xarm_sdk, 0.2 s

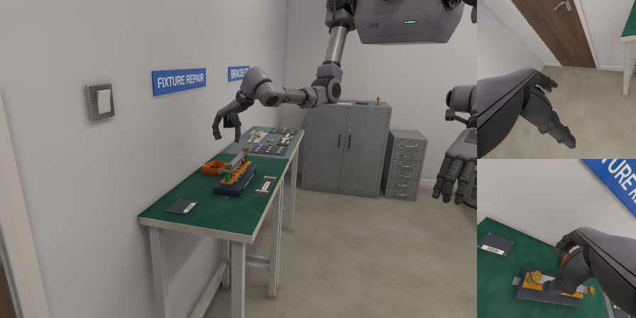R 529 -303 217, 0 0 -100, 34 -94 0, 62, tips 15 8 125, 24 85 125, 5 85 125, -11 40 66, -27 38 59. L 381 348 206, 0 0 -100, -100 0 0, 96, tips 15 12 123, 26 -105 124, 5 -106 125, -16 -106 122, -40 -102 103. Base. Camera 1158 557 476, -59 -75 -30, -79 62 1
right.set_servo_cartesian([529.2, -302.7, 217.1, 179.8, 0.1, 19.9])
right.set_gripper_position(550)
right.move_thumb(15.0, 8.0, 124.6)
right.move_index(24.0, 85.1, 125.4)
right.move_middle(5.0, 85.1, 125.4)
right.move_ring(-11.3, 40.0, 65.8)
right.move_little(-27.1, 37.8, 59.0)
left.set_servo_cartesian([381.3, 347.8, 205.8, 180.0, 0.0, -90.0])
left.set_gripper_position(850)
left.move_thumb(15.0, 12.0, 123.1)
left.move_index(25.9, -105.4, 124.4)
left.move_middle(5.0, -106.2, 125.3)
left.move_ring(-16.1, -106.3, 121.7)
left.move_little(-39.7, -102.0, 103.2)
base.move(0.0, 0.0, 0.0)

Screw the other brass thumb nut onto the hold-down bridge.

finish()
